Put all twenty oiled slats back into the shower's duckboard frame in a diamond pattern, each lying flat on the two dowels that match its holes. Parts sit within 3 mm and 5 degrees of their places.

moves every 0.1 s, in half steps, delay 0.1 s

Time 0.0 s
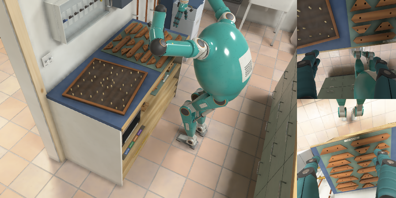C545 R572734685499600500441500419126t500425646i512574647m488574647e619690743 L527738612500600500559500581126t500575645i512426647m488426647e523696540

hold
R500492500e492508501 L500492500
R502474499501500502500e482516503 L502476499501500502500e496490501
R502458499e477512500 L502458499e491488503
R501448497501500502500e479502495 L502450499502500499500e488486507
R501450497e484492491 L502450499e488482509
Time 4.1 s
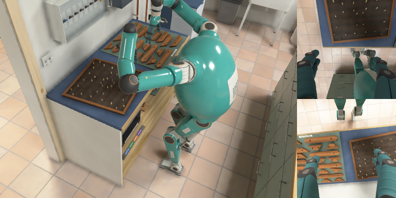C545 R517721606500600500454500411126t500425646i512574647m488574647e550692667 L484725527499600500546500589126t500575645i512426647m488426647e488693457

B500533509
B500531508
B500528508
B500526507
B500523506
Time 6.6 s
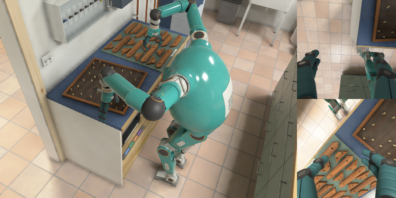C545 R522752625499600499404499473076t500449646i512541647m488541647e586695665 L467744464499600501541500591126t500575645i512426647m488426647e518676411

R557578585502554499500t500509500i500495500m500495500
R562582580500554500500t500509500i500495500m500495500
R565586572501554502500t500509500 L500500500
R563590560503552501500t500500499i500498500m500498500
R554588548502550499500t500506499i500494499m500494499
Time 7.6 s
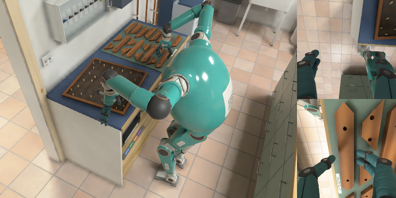C545 R544789650498600501410498543050t500465645i512532647m488532647e609694663 L468745463500600501541500591126t500575645i512426647m488426647e520675411

hold
Rt500501500i500501500m500501500
hold
R503500501
R507504502
R507510502
R503514501
R500516500
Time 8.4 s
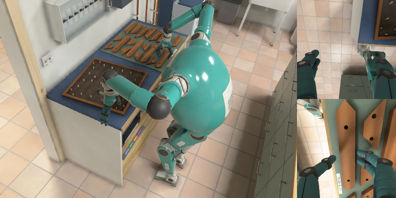C545 R545790651498600501409498542050t500466645i512533647m488533647e610694663 L468745463500600501541500591126t500575645i512426647m488426647e520675411

R500514500
R500512500
R501512502
R502510499
R504510499
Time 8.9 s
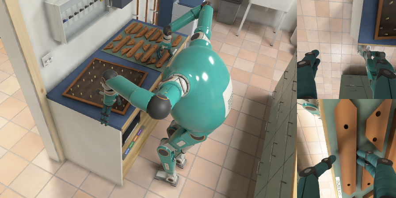C545 R545793651498600501409498542050t500466645i512533647m488533647e608696663 L468745463500600501541500591126t500575645i512426647m488426647e520675411

R504508499
hold
hold
hold
Rt500508500i500492500m500492500
Rt500502500i500498500m500498500
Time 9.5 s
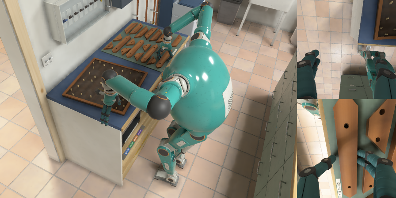C545 R545795651498600501409498542048t500467645i512532647m488532647e608696663 L468745463500600501541500591126t500575645i512426647m488426647e520675411

Rt500508498i500494499m500494499
Rt500512497i500492498m500491498
Rt500517495i500487497m500487497
Ri500488497m500488497
R499488498t500518494i500484496m500484496
R497464497
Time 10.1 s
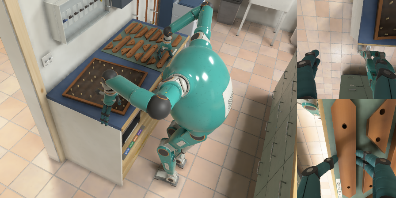C545 R545795651498600501409498542039t500472645i512528646m488528646e609696663 L468745463500600501541500591126t500575645i512426647m488426647e520675411

R481450477502502499500
R458452445501508497500
R438468419499514498500
R425484406500516500500e402544524
R423496401500518500500
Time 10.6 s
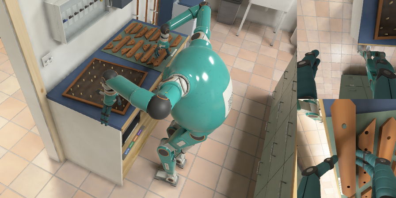C545 R535784638499600501413498549038t500472645i512528646m488528646e597701666 L468745463500600500541500591126t500575645i512426647m488426647e520675411

R422498399500518500500
R422500399500518500500
R420500400500518500500
R419500398500518500500e367538464
R421500397500518500500e370530450
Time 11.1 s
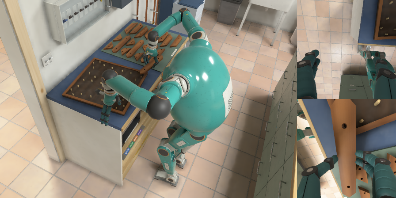C545 R514784611500600501422499562038t500472645i512528646m488528646e561714663 L468745463500600500541500591126t500575645i512426647m488426647e520675411

R422500399501518502500e379526438
R424500398499518503500e388524429
R422498399498518501500
R422500399500518500500
R422500399501518502500
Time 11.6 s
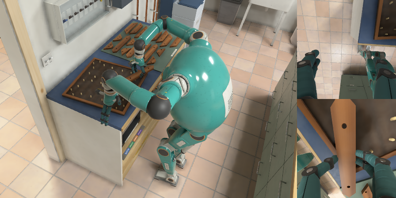C545 R493784583500600501434499575038t500472645i512528646m488528646e531721643 L468745463500600500541500591126t500575645i512426647m488426647e520675411

R422500399501516502500
R420498400498516501500e431502394
R421500397498518501500e439498388
R423502401499518503500e450500384
R427504406501516502500e461502384
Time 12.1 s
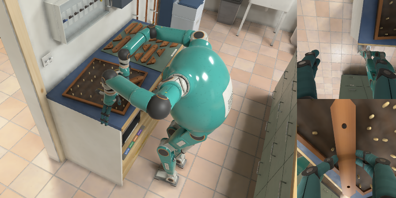C545 R472784555501600501447499585038t500472645i512528646m488528646e513722613 L468745463500600500541500591126t500575645i512426647m488426647e520675411

R437506421501514502500e474500396
R455514442499510503500
R471510468
R488506490
R496500500501500502500
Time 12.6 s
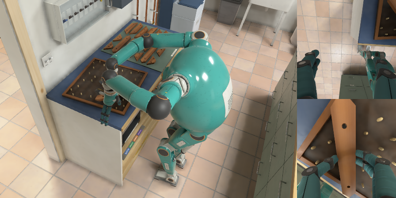C545 R459787539501600501455499589038t500472645i512528646m488528646e509723594 L468745463500600500541500591126t500575645i512426647m488426647e520675411

hold
R500500500
R498502501500502500500
R494504502500504500500
R493506503502504499500
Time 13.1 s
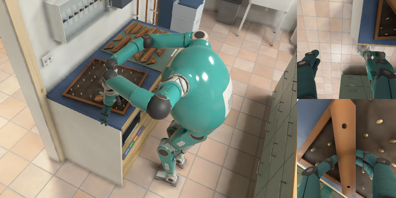C545 R459787540500600502456498590038t500472645i512528646m488528646e509723594 L468745463500600501541500591126t500575645i512426647m488426647e520675411

R494508502
R498510501
R498510501
R500510500
R500510500
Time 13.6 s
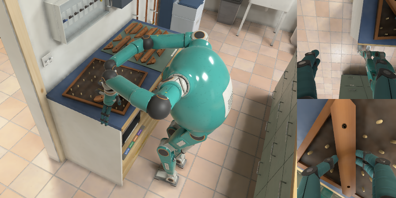C545 R457789540500600502457498590038t500472645i512528646m488528646e509724593 L468745463500600501541500591126t500575645i512426647m488426647e520675411

R500510500
R500510500
R500510500
R500508500
R500506500
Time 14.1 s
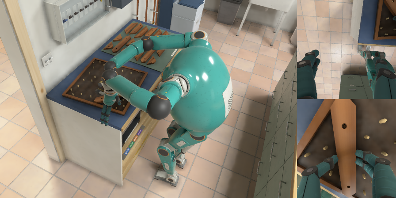C545 R458792540500600502457498590038t500472645i512528646m488528646e509726592 L468745463500600501541500591126t500575645i512426647m488426647e520675411

R500504500
hold
hold
Rt500517496i500487497m500486497
Rt500508498i500494499m500494499
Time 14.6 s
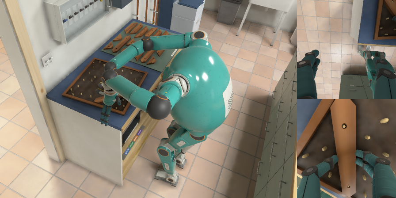C545 R458793540500600503457498590038t500472645i512528646m488528646e509726592 L468745463500600501541500591126t500575645i512426647m488426647e520675411

Rt500499500i500501500m500501500
Rt500498500i500502500m500502500
Rt500497500i500503500m500503500
Rt500497500i500503500m500503500
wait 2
Rt500499500i500501500
R501484502t500499500i500501500m500501500
R504462505
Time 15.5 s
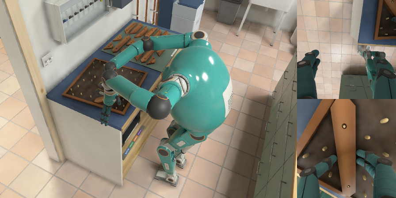C545 R458793540500600503457498590048t500467645i512532646m488532647e509726593 L468745463500600501541500591126t500575645i512426647m488426647e520675411

R520454531500496500500t500499500
R541462564500490500500e513478591
R555476590500484500500e524484617
R564490602499480498500e537492623
R569500606499480498500e549500620
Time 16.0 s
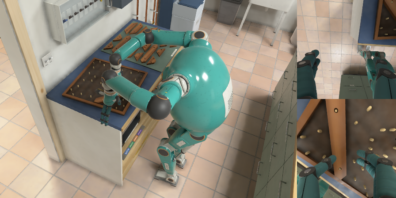C545 R467783555499600502449497586049t500467645i512532646m488533647e514721616 L468745463500600501541500591126t500575645i512426647m488426647e520675411

R569500606499480498500e560496614
R569500605499480498500
R567502605499478498500
R567502605499478498500
R567500605499480498500
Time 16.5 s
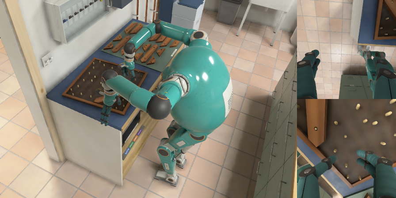C545 R485783583498600502434498575049t500466645i512532646m488533647e533720645 L468745463500600501541500591126t500575645i512426647m488426647e520675411

R569500605499480498500e595478578
R569500605499480498500
R567500605500480500500
R567500605502480499500
R567500605501478497500
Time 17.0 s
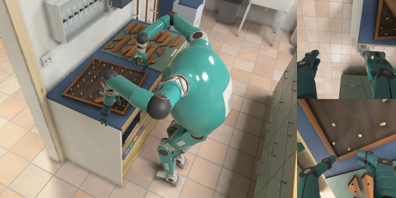C545 R503783611498600501421498561049t500466645i512532646m488533647e562714663 L468745463500600501541500591126t500575645i512426647m488426647e520675411

R567502605499478498500
R563506600500480500500
R558512594500482500500
R546522572499486498500
R531530548499490498500
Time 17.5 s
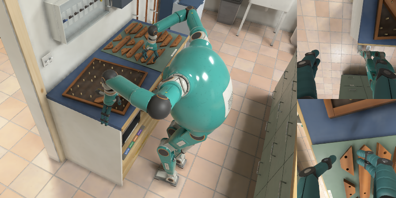C545 R520785638498600501411498546049t500466645i512532646m488533647e588706667 L468745463500600501541500591126t500575645i512426647m488426647e520675411

R515524524500494500500
R505510509
hold
hold
R499510498502500499500e496498501
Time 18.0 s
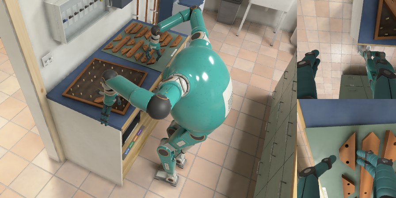C545 R523789643498600500409499542049t500466645i512532646m488533647e590706667 L468745463500600501541500591126t500575645i512426647m488426647e520675411

R501520497
R502522499
R502518499
R502514499
R502510499
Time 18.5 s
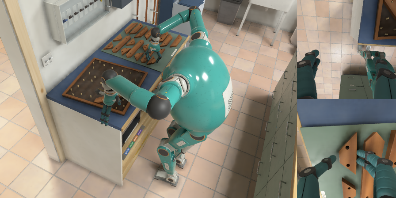C545 R523794642499600501409499542049t500466645i512533646m488533647e589708667 L468745463500600501541500591126t500575645i512426647m488426647e520675411

R502506499
hold
hold
hold
Rt500508500i500492500m500495500
Rt500509500i500490500
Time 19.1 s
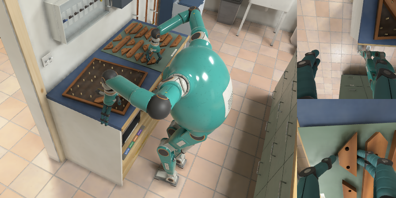C545 R524795642499600501409498542049t500467645i512533646m488533647e589708667 L468745463500600501541500591126t500575645i512426647m488426647e520675411

Rt500504500i500495500m500495500
Rt500498500i500501500m500499500
Rt500507499i500495499m500495499
Rt500516496i500489498m500490498
Rt500522493i500484496m500485496
Rt500520493
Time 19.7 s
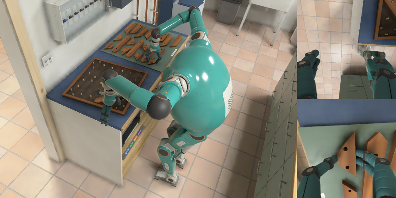C545 R524795642499600501409498542039t500472645i512528647m488529647e589708667 L468745463500600501541500591126t500575645i512426647m488426647e520675411

R499488498i500483495m500484496
R499468498
R489452483501490502500
R472450455500472500500
R458462428500456500500
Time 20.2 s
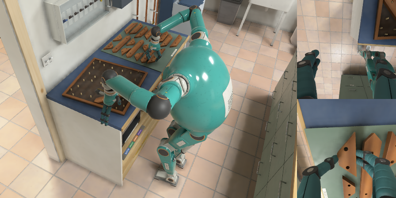C545 R522787640498600501407498537038t500473645i512528647m488529647e587706667 L468745463500600501541500591126t500575645i512426647m488426647e520675411

R448480413500448500500e416520493
R445492405500444500500e403526487
R445498403500440500500e399528480
R447504404500442500500
R447506409498444501500
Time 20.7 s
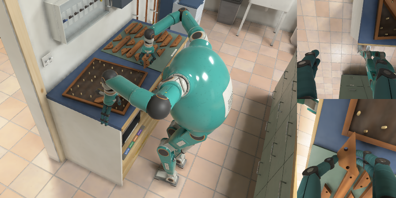C545 R508783615498600501401498487038t500473645i512528647m488529647e562713663 L468745463500600500541500591126t500575645i512426647m488426647e520675411

R456512422498454501500
R468520444500466500500
R481518466500480500500
R493510486
hold
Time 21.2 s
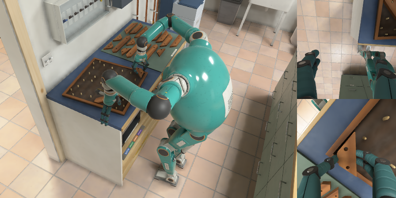C545 R499787599498600500410498456038t500473645i512528647m488529647e548719656 L468745463500600500541500591126t500575645i512426647m488426647e520675411

hold
hold
R501502502
R501506504501504502500
R503510503501506502500
R503512501
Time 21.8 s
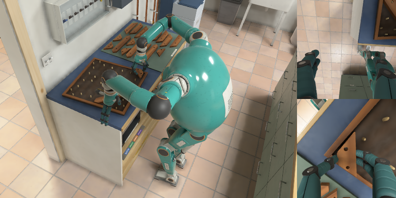C545 R499788600497600500409497458038t500473645i512528647m488529647e549719657 L468745463500600501541500591126t500575645i512426647m488426647e520675411

R500512500
R500510500
R500510500
R500510500
R500510500
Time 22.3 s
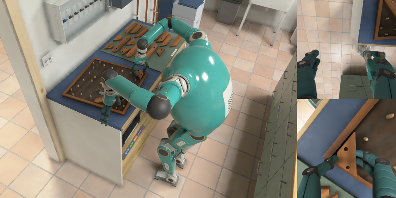C545 R500791600497600500409497459038t500473645i512528647m488529647e549721657 L468745463500600501541500591126t500575645i512426647m488426647e520675411

R500508500
R500506500
R500504500
hold
hold
